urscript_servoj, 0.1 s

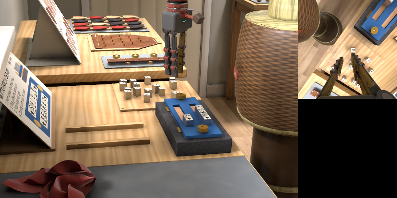R joints -13 9 41 114 2 16 52, 408 90 94, -1 1 -100, 66 75 0, 28. Torso joints 261. Camera 527 1555 555, -2 -93 -36, -100 2 1
servoj([-0.2248, 0.1496, 0.7165, 1.9937, 0.0375, 0.2827, 0.9122])
rq_move(200)
set_torso([0.261])

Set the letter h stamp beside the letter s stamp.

servoj([-0.0998, 0.1510, 0.7240, 2.0029, 0.0111, 0.2659, 1.2227])
